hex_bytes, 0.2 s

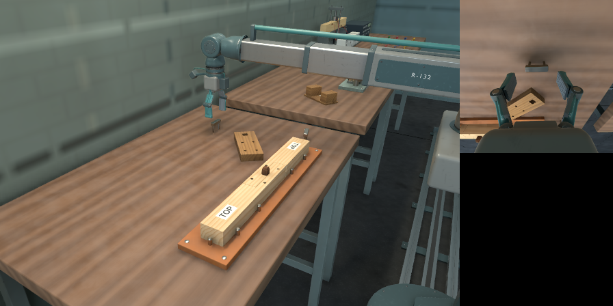R -48 448 1188, 0 100 0, 52 0 86, 75. Camera 522, 0 46 89, 100 0 0

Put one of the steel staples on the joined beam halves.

8058048A57ED80E7FF49B
